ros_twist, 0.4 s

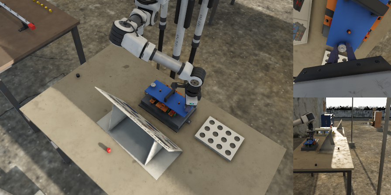R 476 461 915, 0 0 -100, -82 -58 0, 24. Base. Camera 1097 677 1839, -47 -35 -81, -64 77 3

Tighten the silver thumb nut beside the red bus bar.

twist: {linear: {x: 0.000, y: 0.000, z: -0.001}, angular: {x: 0.00, y: 0.00, z: 0.06}}
gripper: {position: 0.035}
cmd_vel: {linear: {x: 0.000, y: 0.000}, angular: {z: 0.000}}
